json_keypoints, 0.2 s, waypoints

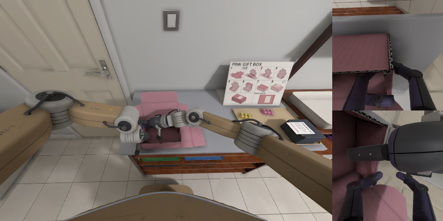R 428 143 99, 15 87 -47, -27 49 83, 31, tips 0 -19 143, 0 28 147. L 403 132 23, 44 1 -90, -4 100 0, 3, tips 0 12 145, 0 -8 145. Base. Head 0 49. Camera 96 0 605, 66 0 -75, 0 -100 0
{"right": {"points": [410.1, 38.0, 155.4, 434.6, 130.3, 78.5, 420.9, 155.1, 120.5], "thumb": [0.0, -19.2, 143.3], "index": [0.0, 28.0, 146.7]}, "left": {"points": [350.6, 130.6, 130.7, 402.4, 143.9, 22.7, 403.2, 120.5, 22.8], "thumb": [0.0, 11.8, 145.5], "index": [0.0, -8.2, 144.6]}, "base": [0.0, 0.0, 0.000], "head": [0.002, 0.850]}

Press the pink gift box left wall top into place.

{"right": {"points": [408.8, 38.0, 149.9, 435.0, 125.4, 64.5, 416.6, 159.5, 121.9], "thumb": [0.0, -38.3, 147.3], "index": [0.0, 28.3, 146.9]}, "left": {"points": [350.9, 130.4, 131.9, 402.9, 142.1, 23.9, 403.6, 122.1, 24.0], "thumb": [0.0, -8.2, 135.0], "index": [0.0, 15.8, 131.1]}}
